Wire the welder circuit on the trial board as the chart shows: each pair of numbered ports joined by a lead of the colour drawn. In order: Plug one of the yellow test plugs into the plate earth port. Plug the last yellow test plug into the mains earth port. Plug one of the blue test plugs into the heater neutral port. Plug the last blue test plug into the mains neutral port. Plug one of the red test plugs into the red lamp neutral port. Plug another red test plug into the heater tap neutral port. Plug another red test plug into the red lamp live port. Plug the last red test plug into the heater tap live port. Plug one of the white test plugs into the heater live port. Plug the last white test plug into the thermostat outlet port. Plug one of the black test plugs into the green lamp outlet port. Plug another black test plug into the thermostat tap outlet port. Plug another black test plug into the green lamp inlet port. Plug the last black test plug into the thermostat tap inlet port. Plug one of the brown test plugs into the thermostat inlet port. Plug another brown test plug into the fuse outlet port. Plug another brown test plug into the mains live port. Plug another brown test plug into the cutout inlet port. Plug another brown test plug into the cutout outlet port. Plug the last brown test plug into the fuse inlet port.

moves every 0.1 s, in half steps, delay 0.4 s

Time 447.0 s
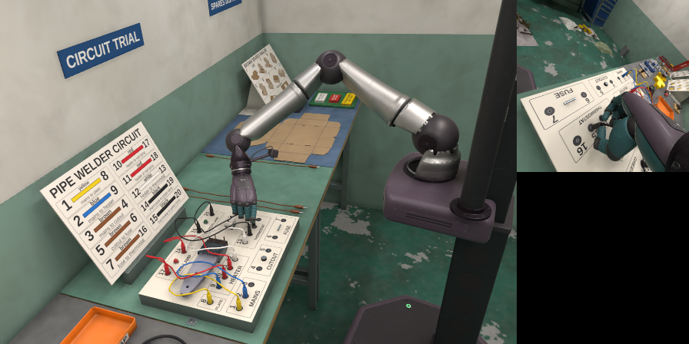C531 R481685502500600500510500401003t518533606i518558608m506544574r490540566l479539560e547588552

R512502503t500500499i500498499
R512506503t501506497i501493496m500500498r500501498l500501498
R510510502t501511494i502489493m500500497r500500497l501500497
R503514503t502513493i503488492m500500497l501500497
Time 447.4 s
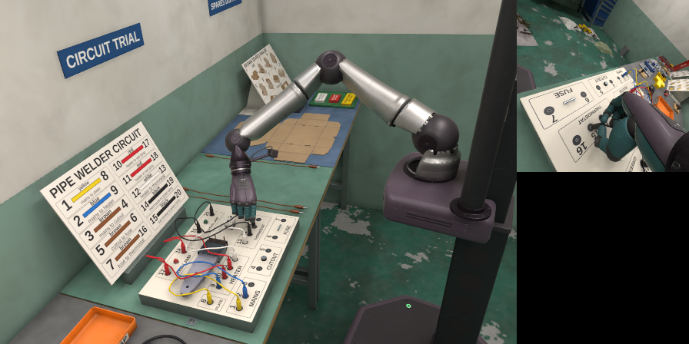C531 R481684502500600500510500401000t518536607i519553609m506543574r490540566l479539560e547588552

R500516502m500500497r500500497l501500497
R500516500m500500497r500500497
R503516497m500500497r500500497l500500498
R507516498m500500497r500501497l500500498
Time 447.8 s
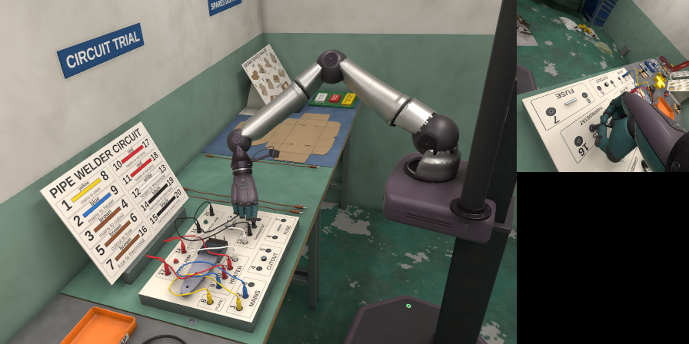C531 R482685503500600500510500401000t517536606i519553608m506543572r490540564l479539557e548588553

R510516500
R511516505m500500497r500501498l500501498
R508514508
R504514509m500500497r500501498l500501498
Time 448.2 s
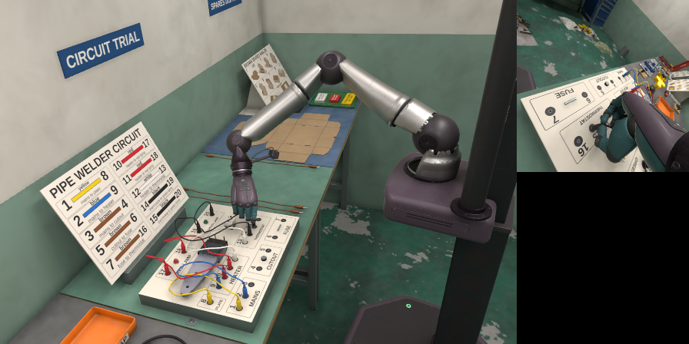C531 R482685502500600500510500401000t518535605i519553607m506543568r490540560l479539555e547589553

R498508508
R499508504
R500510502m500501499r500501499l500501499
R502510500
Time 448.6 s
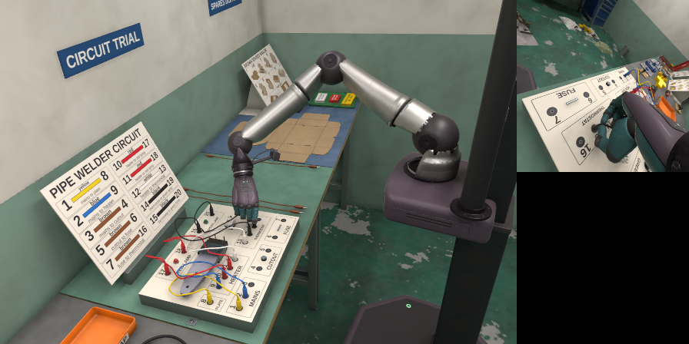C531 R483687503500600500510500401000t518535606i519553607m506544565r490541558l478540552e547589553

hold
hold
R503506503t501512494i502489494r499501500l500500501
R503502503t501506497i501497497m500499503r500499502l501499502
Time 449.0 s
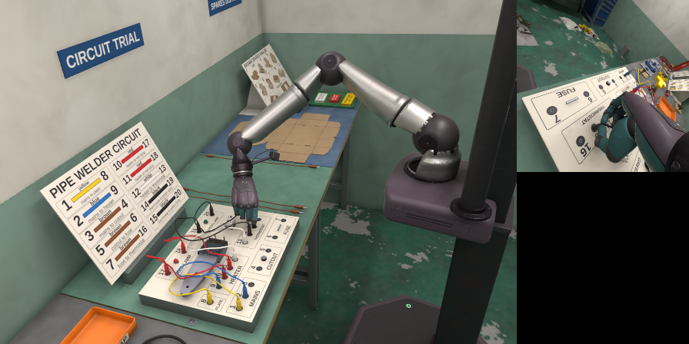C531 R482687503500600500510500401000t518535606i519553607m506544563r490542556l478541551e547589553

Rt500497501i499507500m500499507r500498506l501498505
Rt499493502i498512501m500497509r500498509l501498507
Rt499491503i498513501m500499507
R504498499t500495501i499507501m500500505r500500504l500500504
